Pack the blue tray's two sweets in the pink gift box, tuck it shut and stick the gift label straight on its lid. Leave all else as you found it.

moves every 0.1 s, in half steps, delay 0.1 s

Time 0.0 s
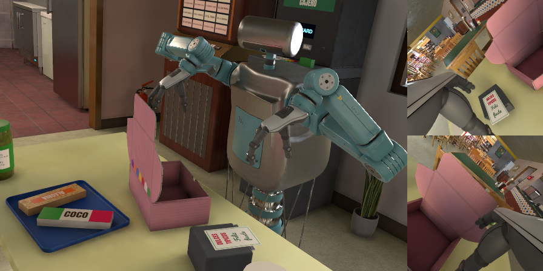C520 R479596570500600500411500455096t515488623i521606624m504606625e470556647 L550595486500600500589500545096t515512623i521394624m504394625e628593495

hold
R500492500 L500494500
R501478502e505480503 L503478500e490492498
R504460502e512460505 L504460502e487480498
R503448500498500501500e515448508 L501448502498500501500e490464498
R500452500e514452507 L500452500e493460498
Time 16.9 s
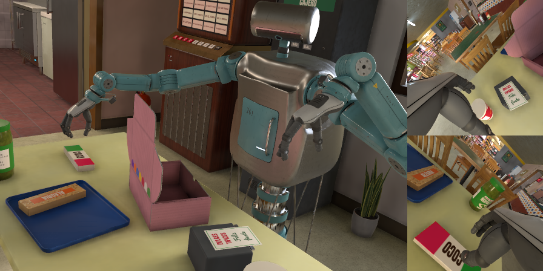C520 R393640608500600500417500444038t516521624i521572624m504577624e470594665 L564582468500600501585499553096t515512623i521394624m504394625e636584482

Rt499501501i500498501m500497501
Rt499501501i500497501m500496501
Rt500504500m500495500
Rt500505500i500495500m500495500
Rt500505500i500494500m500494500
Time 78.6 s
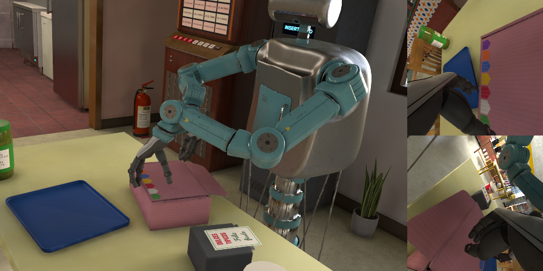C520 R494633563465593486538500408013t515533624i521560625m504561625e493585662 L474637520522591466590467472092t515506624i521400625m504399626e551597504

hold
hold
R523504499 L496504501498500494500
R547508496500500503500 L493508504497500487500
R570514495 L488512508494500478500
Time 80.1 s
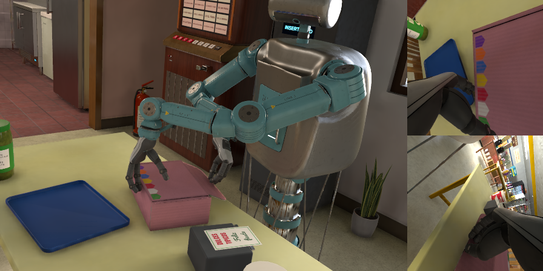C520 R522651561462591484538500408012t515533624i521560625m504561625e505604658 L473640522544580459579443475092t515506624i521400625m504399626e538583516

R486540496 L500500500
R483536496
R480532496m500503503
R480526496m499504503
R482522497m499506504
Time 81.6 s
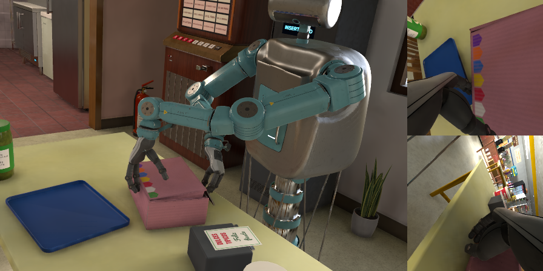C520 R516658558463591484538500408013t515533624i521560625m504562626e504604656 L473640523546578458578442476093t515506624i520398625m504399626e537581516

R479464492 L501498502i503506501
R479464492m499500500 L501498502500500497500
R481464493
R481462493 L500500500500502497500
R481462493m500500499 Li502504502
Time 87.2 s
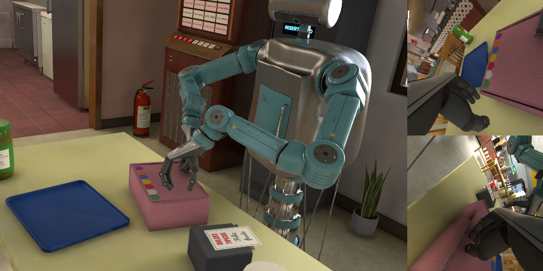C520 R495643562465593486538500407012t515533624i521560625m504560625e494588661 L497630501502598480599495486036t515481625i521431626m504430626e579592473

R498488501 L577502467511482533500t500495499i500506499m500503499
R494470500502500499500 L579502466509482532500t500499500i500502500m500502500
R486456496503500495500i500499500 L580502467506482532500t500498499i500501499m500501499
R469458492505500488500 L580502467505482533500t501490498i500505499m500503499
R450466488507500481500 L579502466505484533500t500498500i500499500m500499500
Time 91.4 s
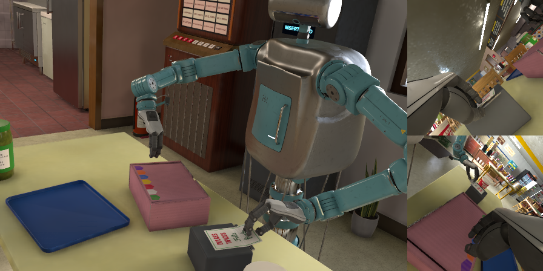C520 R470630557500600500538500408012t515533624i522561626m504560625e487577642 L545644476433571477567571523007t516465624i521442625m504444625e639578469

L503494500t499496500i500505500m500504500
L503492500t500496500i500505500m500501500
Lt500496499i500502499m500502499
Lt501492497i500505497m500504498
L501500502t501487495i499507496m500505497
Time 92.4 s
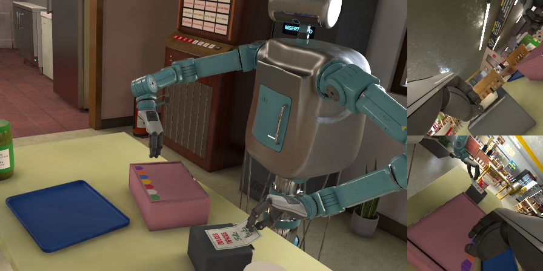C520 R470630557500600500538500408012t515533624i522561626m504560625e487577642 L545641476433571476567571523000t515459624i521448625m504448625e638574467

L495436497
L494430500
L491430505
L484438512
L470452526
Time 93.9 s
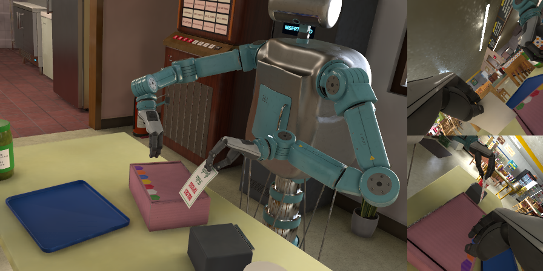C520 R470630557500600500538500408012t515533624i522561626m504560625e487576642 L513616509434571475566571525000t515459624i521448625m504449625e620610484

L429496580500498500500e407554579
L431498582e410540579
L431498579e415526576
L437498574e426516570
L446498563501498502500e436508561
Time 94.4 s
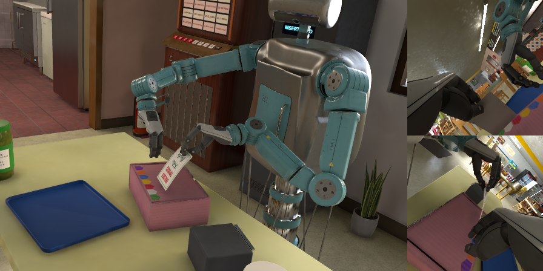C520 R470630557500600500538500408012t515533624i522561626m504560625e487576642 L493615533435571473566571526000t515459624i521448625m504449625e592624509

L460498545e456504544
L474498528
L488500513
hold
Ri499500500
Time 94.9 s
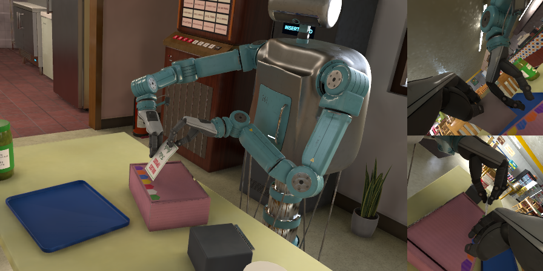C520 R470630557500600500538500408012t515533624i522561626m504560625e487576642 L485615541434571473565571527000t515459624i521448625m504449625e586625516

hold
hold
L496508498499504498500
L495518497499508498500
L500528500497508500500
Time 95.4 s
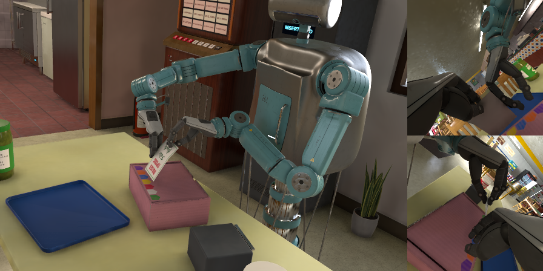C520 R470630557500600500538500408012t515533624i521560626m504560625e487576642 L485616541434571473566571526000t515459624i521448625m504449625e586625516

L510534505497506500500
L519534510499504498500
L529532512
L533532514
L530536513e528504499
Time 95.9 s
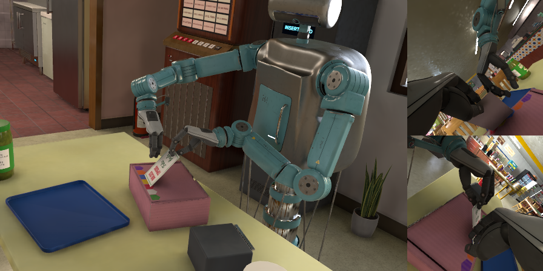C520 R470630557500600500538500408012t515533624i521560626m504560625e487577642 L488624543434571476567571522000t515459624i521448625m504449625e591625514

L525540510
L521544508
L517544507
L512544505
L508538503
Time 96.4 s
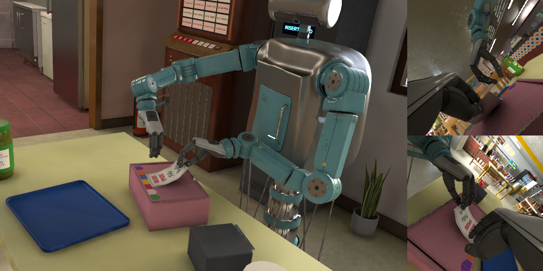C520 R470630557500600500538500408012t515533624i521560626m504560625e487576642 L495634546434571476567571522000t515459624i521448625m504449625e598627514

L504528502
L503514500
hold
hold
hold
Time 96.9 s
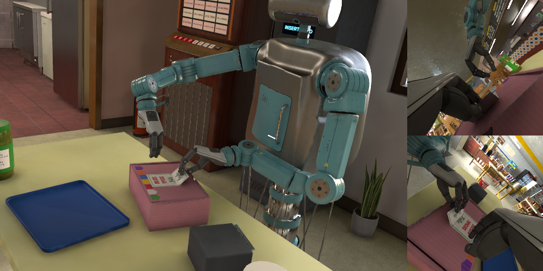C520 R470630557500600500538500408012t515533624i521560626m504560625e487576642 L496640546434571476567571522000t516459624i521448625m504449625e601627515

R504504486
R509508468
R518516445
R520520429
R524524421
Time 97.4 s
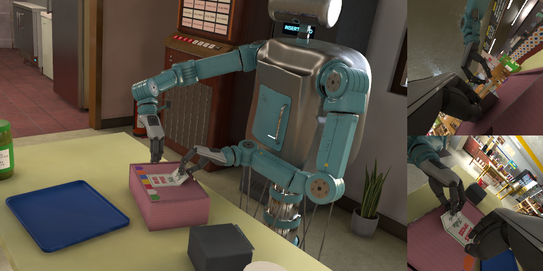C520 R472632549500600500538500408012t515533624i521560626m504560625e488577636 L496640546434571476567571522000t516459624i521448625m504449625e600627515

R523526426e518504429
R518532445
R509536465
R505534485
R502528496
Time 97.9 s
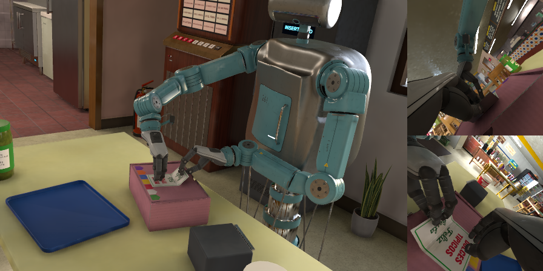C520 R477641534500600500538500408012t515533624i521560626m504560625e493581619 L496640546434571476567571522000t516459624i521448625m504449625e600627515

R497518500
R500514500
Rt499500500
Ri501501500
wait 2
Rt498501500 Lt500495498i500504498m501503498
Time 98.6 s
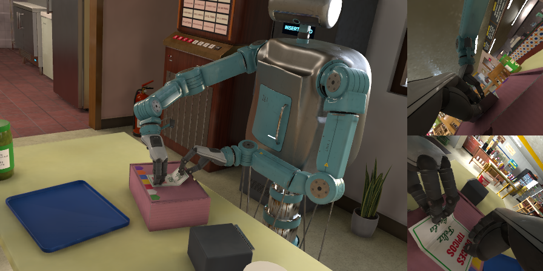C520 R477642534500600500538500407013t516533624i521560625m504560625e494582618 L496640546434571476567571522000t516460624i521448625m504449625e600627515

Lt500499500i500501500m500501500
Lt500501500i500499500m500499500
Lt500502500i500498500m500498500
Rt498501500 Lt500502500i500497500m500497500
Lt500503500i500497500m500497500
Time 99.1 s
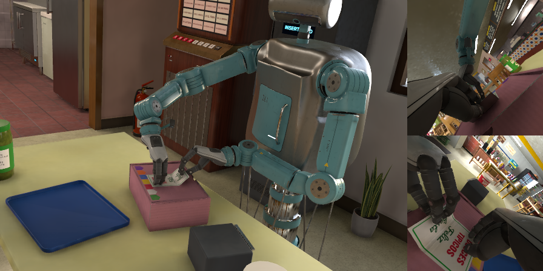C520 R477642534500600500538500407013t516533624i522561625m504560625e494581618 L496640546434571476567571522000t516462624i521447625m504447625e600627515

Ri499501500 Lt499507500i500493500m500492500
Rt497501500 Lt499508500
Lt499507500
Lt499505500
Ri500499500 Lt498503500i500499500
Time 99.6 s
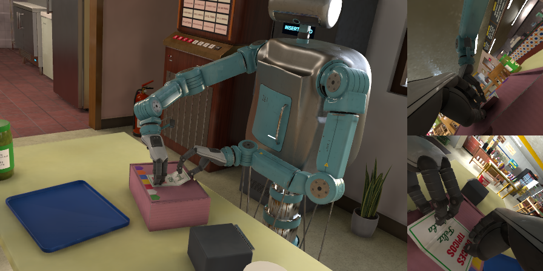C520 R477642534500600500538500407013t516533625i521561625m504560625e494581618 L496640546434571476567571522016t516470624i521440625m504439625e600627515

R498514501
Rt497501499
Lt498500500
Lt498499500
Ri501500500
Rt497502500m500501501 Lt499498499
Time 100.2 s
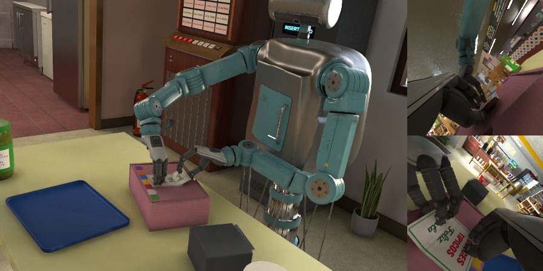C520 R477642534500600500538500407012t515533624i521560625m504560625e494582618 L496640546434571476567571522018t515472624i521439625m504439625e600627515

L500500500
L503500500
L504498502t499499500
Rt499500500m499502500 L508498503
L511498504t501498501
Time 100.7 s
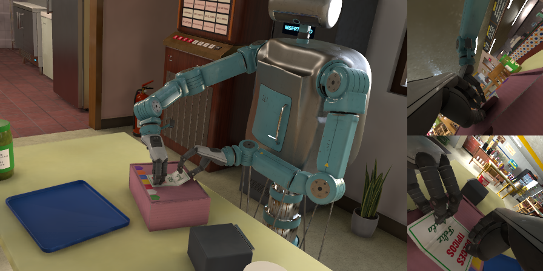C520 R477642534499600500538500407011t513534624i522560625m504560625e494582618 L497640546434571476567571522016t514469624i521439625m504439625e601627515

Rm499502501 L514496504
Rt500499501 L512496505
Rt501499501i499501500m500501501 L508498503
hold
hold
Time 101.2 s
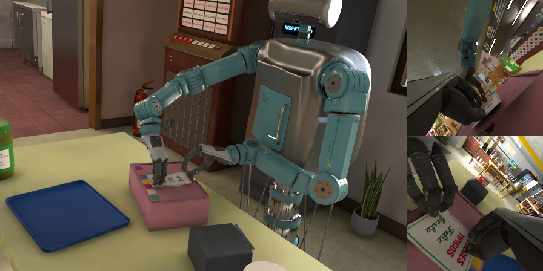C520 R477642534499600500538500407011t514534624i521561625m504561625e494582618 L500639548434571476567571522014t515468625i521439625m504439625e603627515

Rt501498500
Rt502498500
hold
Rt502498501m501501501
Ri501500500 L497502500
Rt502498501m500502501
Rt502498501m500502501
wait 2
R504506505t503497501 L506498500t500505500i500494500m500494500
R505500506 L511494501t500511500i500489500m500489500e503498492
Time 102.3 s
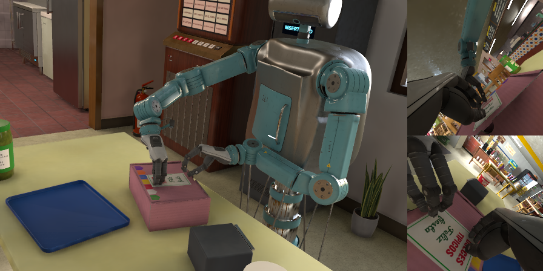C520 R476642533499600500538500407012t514534624i522561625m504560625e494582618 L500639548434571476567571522014t515468625i521439625m504439625e603627515

R518494511 L519484494t500516500i500484500m500486500
R531488518t501498500 L524472485t500517500i500483500m500485500
R542490521t499501499m500499499 L526462469500502497500m500488500
R547498523t498502499 L525456452499506496500
R536510517 L520452438499510493500
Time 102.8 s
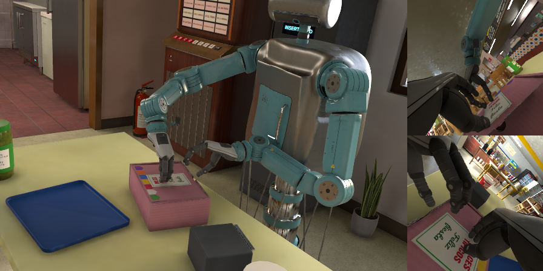C520 R482641537499600500538500407015t517531625i522561625m504562626e492582625 L505633544434571476568570521052t515487625i521419625m504420625e607626511

R518518508 L516452427501512489500e512460413
R505518503 L512454423501514486500e508446400
R500514500 L511458419500516484500e509432394
R500512500 L513464417498520483500e516414391
Rt500505499i499498500m500499500 L513472417500522482500e522394391
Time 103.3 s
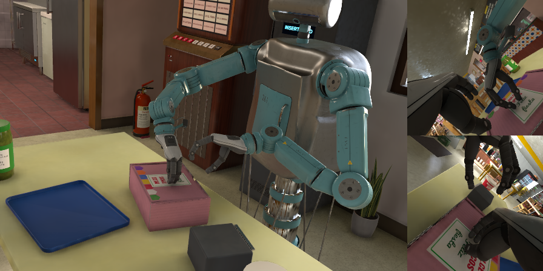C520 R487643539500600500538500407013t515533624i522561625m504561625e491583628 L509622526439578483577563513057t515489625i521417625m504417625e610614487

R501506502t500508498i499496499m500498499 L510478420501522480500
R503498503e495492504 L509482428501520480500
R515490508m500499500 L508486445501514486500
R529482512t500494502i500503501m500502501 L505490464501510492500
R543488518
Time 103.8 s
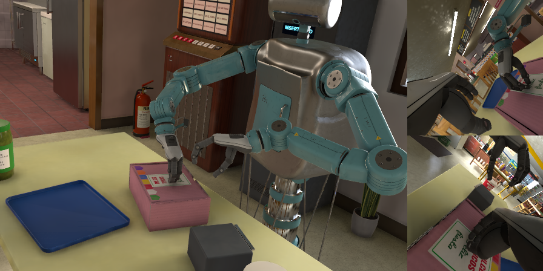C520 R489642539500600500538500408003t515540622i521557624m504559624e491582629 L512616507450587493587550498057t515489625i521417625m504417625e616587465

R544498520 L500500494
R530512513
R515520505
R506520500
R500514500
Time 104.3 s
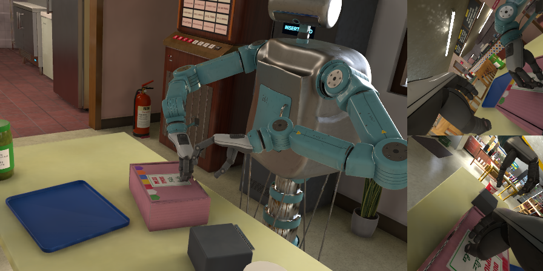C520 R497643543500600500538500407013t515533625i521560625m504561625e490583635 L513615505452587494588548496057t515489625i521417625m504417625e617584464

hold
R500512500
hold
Rt499501499
R500512503
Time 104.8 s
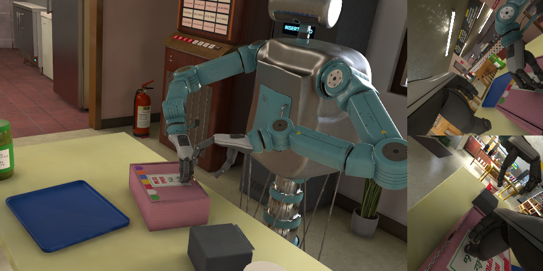C520 R497643543500600500538500407014t515532624i521560625m504561625e490584634 L513615505452587494587548496057t515489625i521417625m504417625e617584464

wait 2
R498504501t499495500i501508500m500507500
R500494503t499488500i501515500m500511500
R497474508500502500500t500479500i501520500m499517500
R493454517498504501500t500480500i500518500m500517500
R485446534497508500500t501489500i500510500e484468546
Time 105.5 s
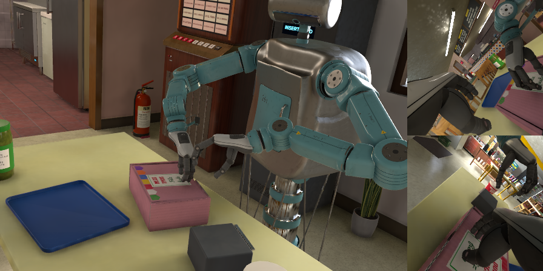C520 R497638545499600500537500407050t515514624i522580625m504577625e489581637 L513615505452587494588548496057t515489625i521417625m504417625e617584464

R478448551497512500500i499503500
R473450566497516500500
R471450573496516498500i500499500
R469454577496518498500t500501500
R469458577497520500500
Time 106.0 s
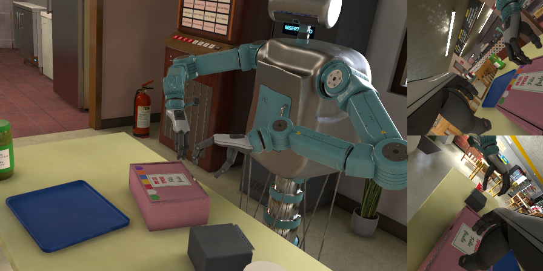C520 R491626559499600497525497403058t515510624i521583625m504583625e487575652 L513615505452587495587548496057t515489625i521417625m504417625e617584464

R468466579496524501500
R468470581494526500500e525476590
R471474579494526500500e530474586
R471476570494524500500
R478484551496518498500
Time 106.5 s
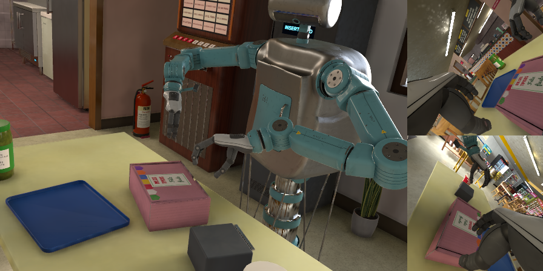C520 R482617580498600492503492400057t515511624i521583625m504583625e493569676 L513615505452587494587548496057t515489625i521417625m504417625e617584464

R486490533499510498500
R493496517500504500500
hold
hold
hold
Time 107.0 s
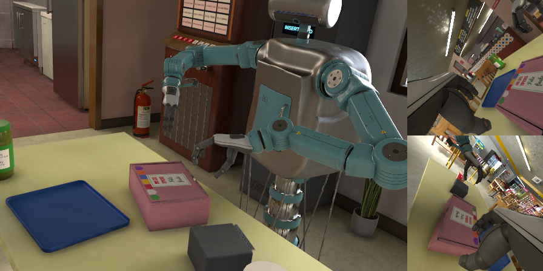C520 R480616586498600491496491401057t515511624i521583625m504583625e497567684 L513615505452587494588548496057t515489625i521417625m504417625e617584464

hold
hold
hold
hold
hold
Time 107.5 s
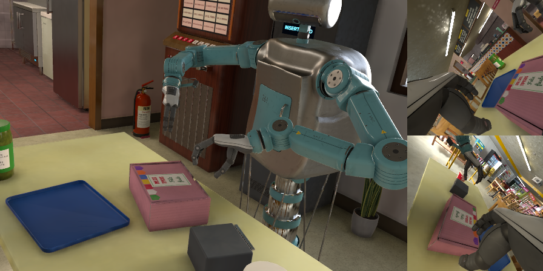C520 R480616586498600491496491401057t515511624i521583625m504583625e497567684 L513615505452587494588548496057t515489625i521417625m504417625e617584464

hold
hold
hold
hold
hold
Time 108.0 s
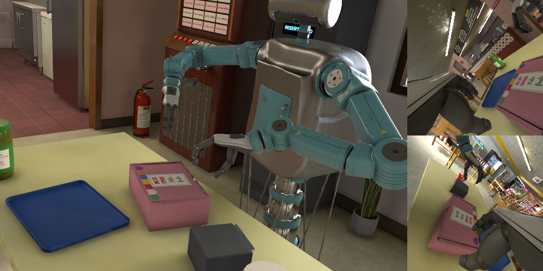C520 R480616586498600491496491401057t515511624i521583625m504583625e497567684 L513615505452587494588548496057t515489625i521417625m504417625e617584464

done
